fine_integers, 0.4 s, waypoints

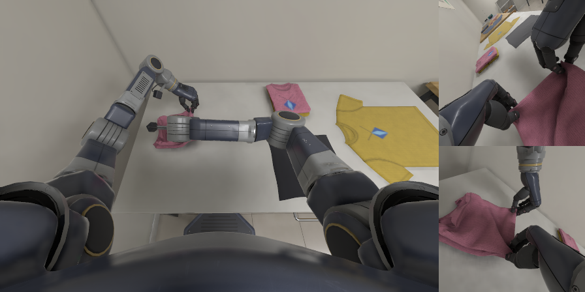R 454 114 877, -1 0 -100, 100 -8 0, 1, tips 16 43 125, 21 60 125, 5 57 127, -12 50 122, -28 52 109. L 608 135 877, 0 -1 -100, -2 100 -1, 1, tips 15 -34 124, 22 -50 126, 2 -49 126, -13 -47 122, -28 -49 109. Base. Head 0 60. Camera 101 1 1408, 50 0 -87, 0 -100 0
45354,11413,87711,-23075,-21317,113,73,1561,4281,12482,2052,6020,12521,462,5688,12743,-1247,5033,12184,-2761,5183,10907,60751,13492,87674,253,-31387,179,87,1541,-3380,12413,2196,-5032,12569,167,-4904,12599,-1270,-4676,12156,-2798,-4921,10905,0,0,0,-15,10483

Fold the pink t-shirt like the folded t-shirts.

45159,13195,90868,-22970,-21450,109,0,1985,7912,10504,1986,4159,11783,459,4070,11965,-1248,5026,12185,-2754,5178,10907,60844,15073,90779,598,-31365,465,0,1931,-6897,10787,1828,-2884,11480,533,-3824,11938,-1270,-4674,12158,-2789,-4917,10905,34,5,0,-3,10463
